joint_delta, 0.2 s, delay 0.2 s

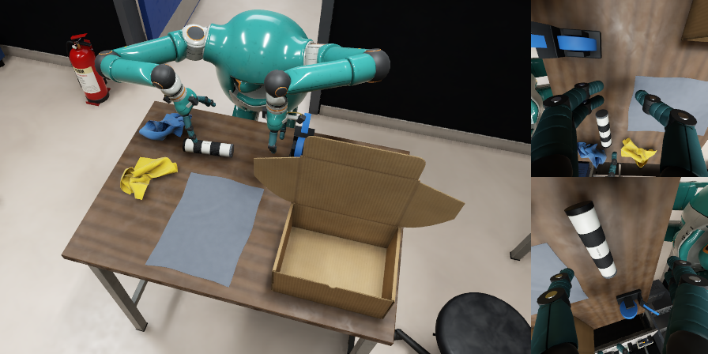R joints 109 71 -50 115 -58 92 82, 398 -107 132, -21 33 -92, -97 7 24, 126, tips 0 -75 146, 12 74 147, -12 74 147. L joints 154 71 -99 102 -57 93 59, 474 169 188, -1 1 -100, 100 0 -1, 44, tips 0 31 145, 12 -30 147, -12 -30 147. Torso joints 352. Base. Camera 1332 349 1184, -58 -14 -80, -25 97 1

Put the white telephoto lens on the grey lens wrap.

R639481355494497485458500 L502500501499501502499499t500500500i500500500m500500500 T499 B500500500
